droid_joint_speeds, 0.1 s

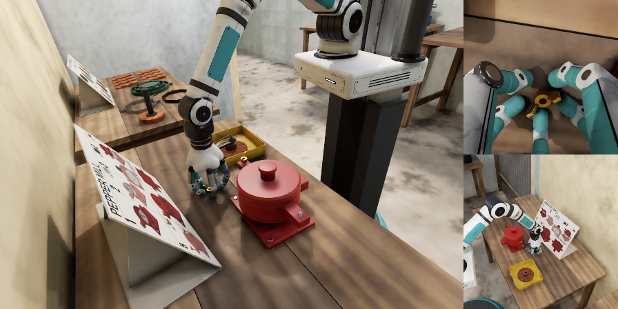R joints -20 53 90 0 37 -35, 604 201 15, 0 0 -100, 58 82 0, 38, tips 0 -27 146, 26 -8 146, 16 22 146, -16 22 146, -25 -8 146. Torso joints 718. Camera 675 816 517, -20 -82 -54, -95 30 -10

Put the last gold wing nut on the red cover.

[0.00, 0.00, 0.00, 0.00, 0.00, 0.00, 0.82, 0.000, 0.010, 0.000, -0.012, 0.001, 0.000, -0.005, -0.010, 0.000, 0.005, -0.010, 0.000, 0.000, 0.000, 0.000, 0.000]
